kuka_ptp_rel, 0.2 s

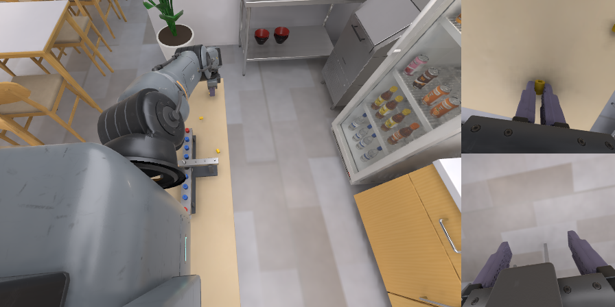R joints 9 -2 1 97 -21 -95 20, 520 -214 964, 21 0 -98, 0 -100 0, 94. L joints 27 70 -107 23 -20 47 86, 128 837 865, -5 0 -100, -9 100 0, 14. Torso joints 581. Base. Head 85 65. Camera 165 61 1692, 4 43 -90, 100 -9 0

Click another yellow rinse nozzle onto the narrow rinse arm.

R: PTP_REL {A1 -0.02, A2 -0.02, A3 -0.10, A4 -0.04, A5 0.03, A6 0.05, A7 0.08}
L: PTP_REL {A1 3.17, A2 4.87, A3 0.51, A4 8.95, A5 -2.78, A6 -5.10, A7 -4.24}
L: GRIP(0.0)
